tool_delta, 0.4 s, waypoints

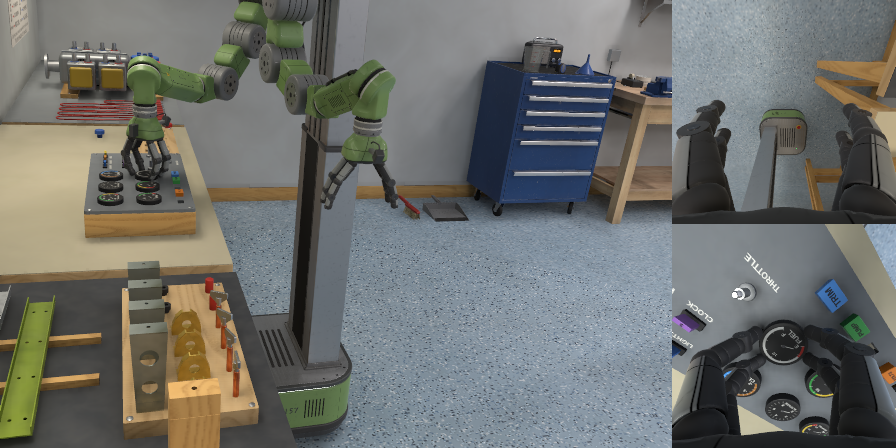R -452 563 1663, 0 100 0, 90 0 -44, 46, tips 19 -31 147, 18 30 147, -18 30 147, -18 -31 147. L 94 479 1341, 0 100 0, -96 0 -27, 126, tips 18 74 147, 18 -74 147, -18 -74 147, -18 74 147. Base. Camera 647, 3 37 93, 100 -9 0

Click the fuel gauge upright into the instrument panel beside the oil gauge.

R500500505500500500479t500531487i500457479m500457479r500543480 L500500500 B500500500
